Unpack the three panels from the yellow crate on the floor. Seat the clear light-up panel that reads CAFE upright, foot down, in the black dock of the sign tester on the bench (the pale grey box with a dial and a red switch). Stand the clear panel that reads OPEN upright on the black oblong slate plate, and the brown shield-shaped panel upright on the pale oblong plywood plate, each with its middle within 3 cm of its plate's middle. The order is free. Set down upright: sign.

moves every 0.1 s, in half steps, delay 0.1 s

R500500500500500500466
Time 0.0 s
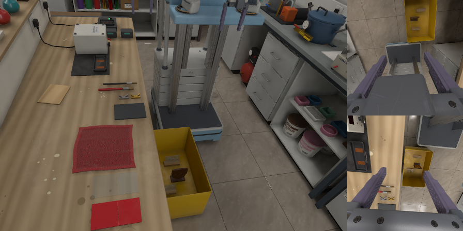C543 R468613562500600500598500520080e521502581 L575605513500600500402500480080e604509572

R505508493502504500500 L509500506
R512522482504510499500 L522500512
R523540466509518498500 L542500523
R532558451511528498500 L559500532
R543576435515536497500 L576500539
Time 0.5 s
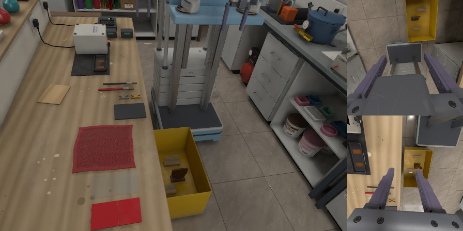C543 R471618557501600504599498512046e517503578 L580605516500600500402500480080e607507576

R554592423517544497500 L591500546
R564606413519550496500 L592500549
R571614408522554494500 L587500547
R577618407522556494500 L572498538
R580620405522558494500 L557500531
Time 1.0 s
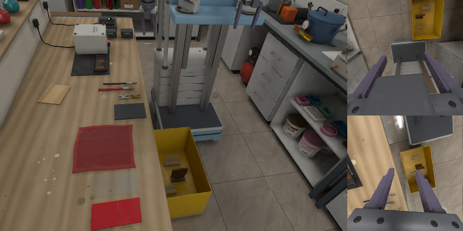C543 R483638541508598516598496479046e502511556 L597605524500600499402499480080e614504586

R585620409520558494500 L541500522
R587620409520558494500
R591620412520556492500
R591620412520554492500
R593620412518554491500
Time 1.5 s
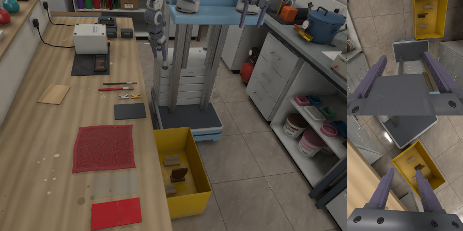C543 R500662523520595526583498444046e498532527 L602605527500600500402500480080e616503589

R594620412518554489500
R596620413518554489500
R596620413517554487500
R596620413515554487500
R597618411515552485500
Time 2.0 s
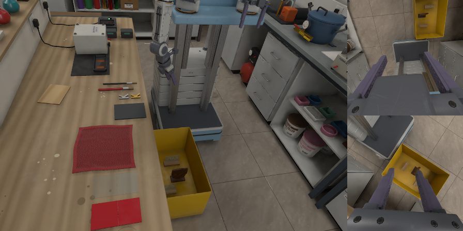C543 R518686506536589528558503418046e503559509 L602605527500600500402500480080e616503589

R597616411514552482500
R594614412512550482500
R587604419509546483500
R577592427507540485500
R563572439505534487500
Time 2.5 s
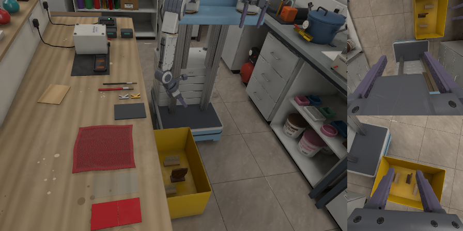C543 R536708490553582523530507405046e509587503 L602605527500600500402500480080e616503589

R548556452502526488500
R531536467502518492500
R516520481
hold
hold
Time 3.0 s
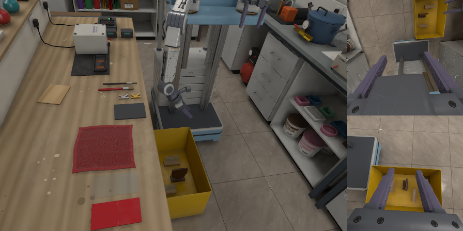C543 R543715484559579517519507402046e511599504 L602605527500600500402500480080e616503589

hold
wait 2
R500504500 L500502500
R500510500e500510500 L500510500e500510498
R500518500e500518500 L500518500e500520498
R500526500e500526500 L500528500e500530500
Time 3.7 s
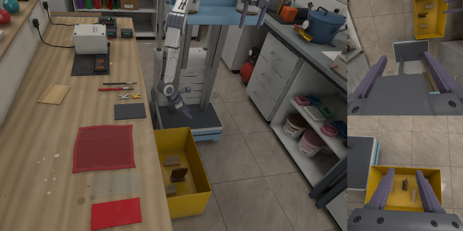C543 R543717484559579517519507402046e511600504 L602606527500600500402500480080e615504588

R500534500e500534500 L500534500e500538500
R500544500e500544500 L500542500e500546500
R500552500e500552500 L500552500e500552498
R500560500e500562502 L500560500e499556496
R500568500e500568502 L500568500e500558492
